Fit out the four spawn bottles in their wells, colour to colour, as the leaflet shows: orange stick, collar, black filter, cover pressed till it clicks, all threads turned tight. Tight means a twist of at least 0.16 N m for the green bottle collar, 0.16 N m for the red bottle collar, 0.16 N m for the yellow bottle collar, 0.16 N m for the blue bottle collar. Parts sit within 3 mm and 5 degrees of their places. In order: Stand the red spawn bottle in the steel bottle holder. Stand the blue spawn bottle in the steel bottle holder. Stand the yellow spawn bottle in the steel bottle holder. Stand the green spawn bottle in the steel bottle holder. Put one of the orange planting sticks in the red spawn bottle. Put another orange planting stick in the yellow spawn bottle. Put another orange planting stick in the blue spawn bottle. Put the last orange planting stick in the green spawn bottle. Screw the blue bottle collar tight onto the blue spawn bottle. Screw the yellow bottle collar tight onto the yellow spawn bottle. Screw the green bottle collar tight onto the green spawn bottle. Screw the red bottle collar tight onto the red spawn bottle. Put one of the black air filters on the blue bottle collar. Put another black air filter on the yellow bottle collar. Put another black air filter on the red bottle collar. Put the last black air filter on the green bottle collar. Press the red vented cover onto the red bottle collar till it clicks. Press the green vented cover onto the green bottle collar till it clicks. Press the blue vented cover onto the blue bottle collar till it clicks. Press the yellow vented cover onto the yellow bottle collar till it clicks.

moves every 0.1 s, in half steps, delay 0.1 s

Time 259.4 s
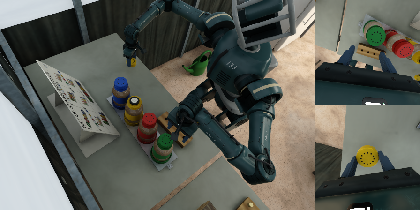C558 R486731462500600500462500407059e530668522 L542693333500600500425500566070e600661292

R525440424500500500500
R522442421
R521446417
R518448413
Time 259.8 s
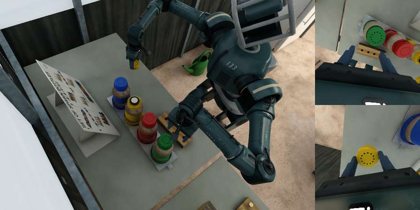C558 R491719446500600500462500407059e526665515 L541692333500600500425500566070e600661292

R517450414e472468433
R513450415e475466430
R510452411
R507454410
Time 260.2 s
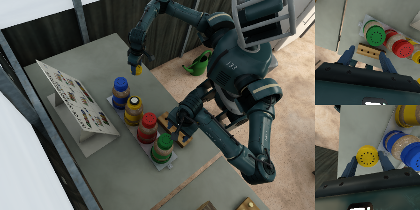C558 R494708427500600500462500407059e519659500 L541692333500600500425500566070e600661292

R503458409
R500460405
R498464404
R494468405
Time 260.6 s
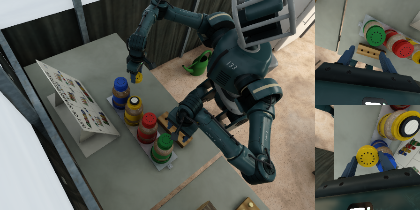C558 R495698404500600500462500407059e516654475 L541692333500600500425500566070e600661292

R489474404
R486480405e520482394
R485488419
R488494439
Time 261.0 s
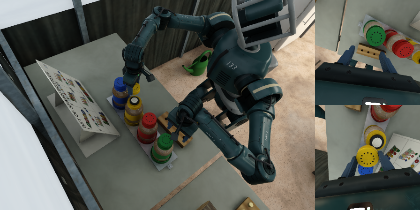C558 R492693385500600500462500407059e519651453 L541693333500600500425500566070e600661292

R492500467
hold
R498502500500500500500
hold
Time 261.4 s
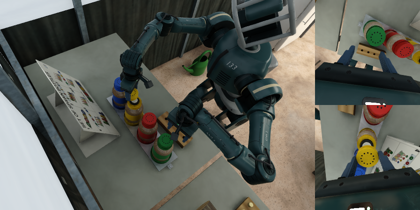C558 R491693380500600500462500407059e521651448 L541692333500600500425500566070e600661292

R500500500
R502500500
R513508495
R524520488
R519534491
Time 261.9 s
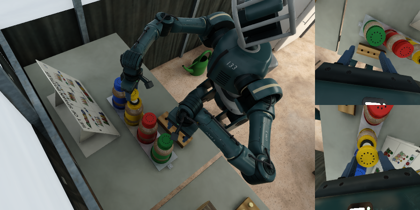C558 R493694380500600500462500407059e521652448 L541692333500600500425500566070e600661292

R509542496
R502542500
R500534500
R500518500
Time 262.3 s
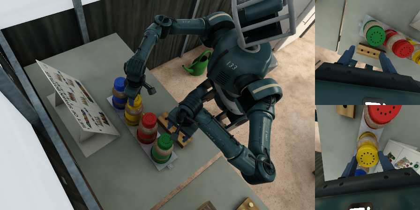C558 R495703379500600500462500407059e520656448 L541692333500600500425500566070e600661292

hold
hold
R500504500
R500510500
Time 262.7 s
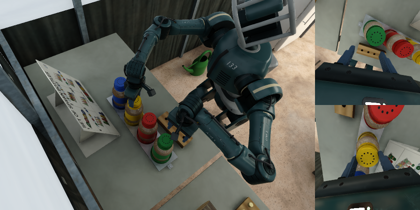C558 R495704379500600500462500407059e520656449 L542692333500600500425500566070e600661292

R500516500
R500520500
R500524500
hold
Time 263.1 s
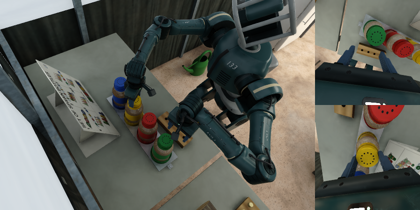C558 R495704379499600500462500407059e520657449 L542692333500600500425500566070e600661292

R500526500
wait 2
R500508500
R500494500
R500490500
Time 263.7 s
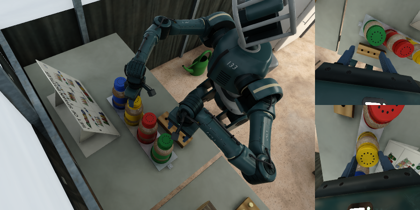C558 R495704379500600500462500408059e520657449 L542693333500600500425500566070e600661292

hold
hold
hold
hold
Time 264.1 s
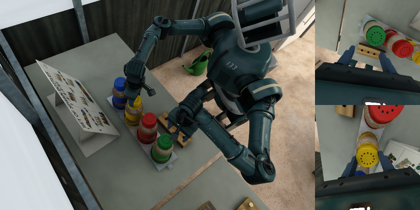C558 R495704379500600500462500407059e520657448 L541692333500600500425500566070e600661292

R500498500
R500502500500500500511
hold
R500502500
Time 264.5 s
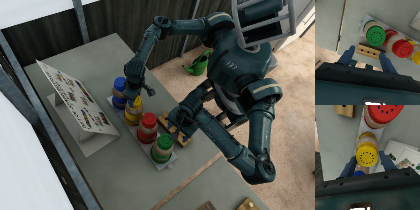C558 R494704379500600500462500407070e520657448 L541692333500600500425500566070e600661292

hold
R500500500
R500480500
R503462503
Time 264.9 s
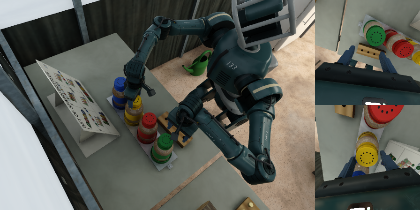C558 R494702379500600500462500407070e520656448 L541692333500600500425500566070e600661292

R512462518
R521474536
R532480558e484484572
R545484576500500500500e484482590
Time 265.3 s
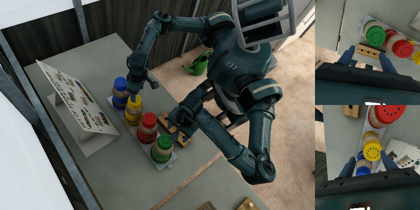C558 R499695386500600500462500407070e518652457 L541693333500600500425500566070e600661292

R551488585e488490595
R551488585
R551490585
R553492586
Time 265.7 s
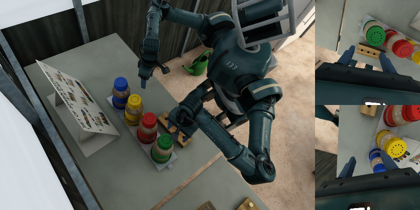C558 R510693404500600500462500407070e516651478 L541692333500600500425500566070e600661292

R553492586
R549492583
R541494570
R533496552
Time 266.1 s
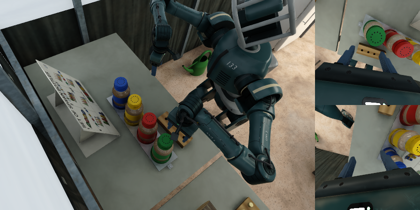C558 R520692420500600500462500407070e518651491 L541692333500600500425500566070e600661292

R519498528
R504500509
hold
R500502500500500500500
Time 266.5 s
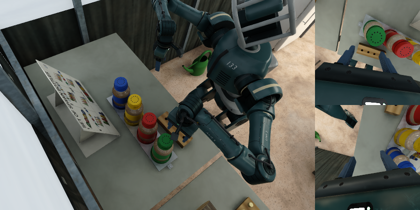C558 R523691425500600500462500407070e520651498 L541692333500600500425500566070e600661292

hold
hold
L516500515
L534500531
